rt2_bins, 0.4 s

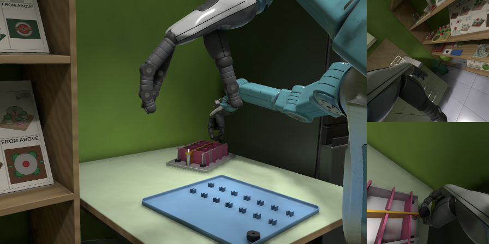R 123 -884 75, 0 0 -100, 13 -99 0, 4, tips 4 34 124, 27 62 126, 6 45 70. L 542 5 338, -1 0 -100, -100 0 1, 96, tips 15 12 123, 21 -106 124, 4 -106 125. Base. Camera 708 470 400, -31 -93 -18, -95 31 3

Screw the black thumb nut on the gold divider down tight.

0 128 128 128 128 128 128 255 133 128 128 123 129 128 128 128 128 128 128 128 128 128 128 0 128 128 128 128 128 128 128 128 128 128 128 128
